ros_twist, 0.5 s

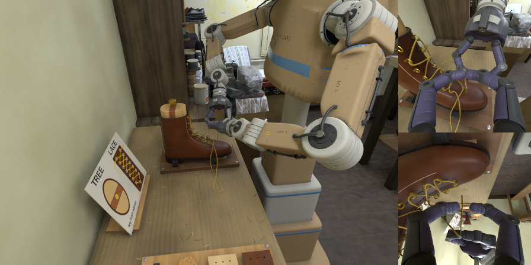R 320 -6 148, 11 66 -74, -99 17 1, 15, tips 0 -16 130, 0 16 130. L 332 16 196, 25 -91 -33, -97 -26 0, 0, tips 0 8 130, 0 -5 132. Base. Camera 447 828 642, -4 -86 -51, -100 8 -5

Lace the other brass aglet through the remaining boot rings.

right_twist: {linear: {x: 0.002, y: 0.011, z: -0.009}, angular: {x: 0.00, y: 0.00, z: 0.01}}
right_gripper: {position: 0.015}
right_thumb: {thumb_x: 0.000, thumb_y: 0.000, thumb_z: 0.000}
right_index: {index_x: 0.000, index_y: 0.000, index_z: 0.000}
left_twist: {linear: {x: 0.000, y: 0.000, z: 0.000}, angular: {x: 0.00, y: 0.00, z: 0.00}}
left_gripper: {position: 0.001}
left_thumb: {thumb_x: 0.000, thumb_y: 0.000, thumb_z: 0.000}
left_index: {index_x: 0.000, index_y: 0.000, index_z: 0.000}
cmd_vel: {linear: {x: 0.000, y: 0.000}, angular: {z: 0.000}}
